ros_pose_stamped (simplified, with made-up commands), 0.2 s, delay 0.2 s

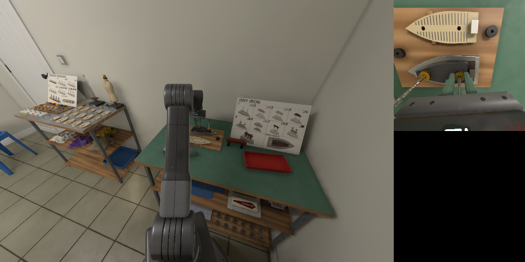R 678 -256 61, 0 0 -100, 47 88 0, 22. Camera -84 -26 603, 77 -23 -60, -28 -96 0
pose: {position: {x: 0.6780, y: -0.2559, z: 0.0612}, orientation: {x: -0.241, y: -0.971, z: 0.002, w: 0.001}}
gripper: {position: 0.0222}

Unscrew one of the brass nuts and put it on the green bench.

pose: {position: {x: 0.6782, y: -0.2555, z: 0.0611}, orientation: {x: -0.246, y: -0.969, z: 0.002, w: 0.002}}
gripper: {position: 0.0342}
